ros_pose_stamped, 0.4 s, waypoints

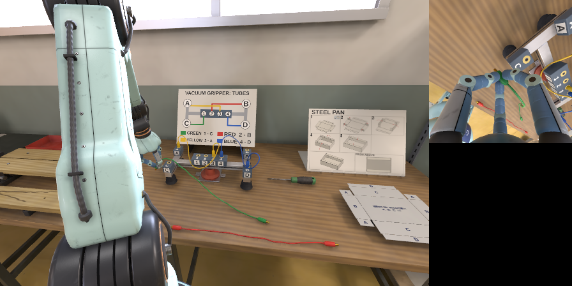R 466 178 142, 19 -8 -98, 37 -92 15, 9, tips 0 -10 144, 13 5 145, -12 5 145. Base. Camera -146 -159 578, 87 14 -47, 14 -99 -3
pose: {position: {x: 0.4656, y: 0.1778, z: 0.1420}, orientation: {x: 0.975, y: 0.197, z: 0.088, w: 0.057}}
gripper: {position: 0.0085}
thumb: {thumb_x: 0.0000, thumb_y: -0.0102, thumb_z: 0.1445}
index: {index_x: 0.0127, index_y: 0.0045, index_z: 0.1453}
middle: {middle_x: -0.0121, middle_y: 0.0050, middle_z: 0.1454}
base: {forward: 0.0000, left: 0.0000, turn_left: 0.000}

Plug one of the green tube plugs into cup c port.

pose: {position: {x: 0.4918, y: 0.1714, z: 0.1570}, orientation: {x: 0.941, y: 0.255, z: 0.109, w: 0.192}}
gripper: {position: 0.0000}
thumb: {thumb_x: 0.0000, thumb_y: -0.0112, thumb_z: 0.1445}
index: {index_x: 0.0029, index_y: 0.0033, index_z: 0.1414}
middle: {middle_x: -0.0020, middle_y: 0.0039, middle_z: 0.1407}
base: {forward: 0.0002, left: 0.0003, turn_left: 0.000}
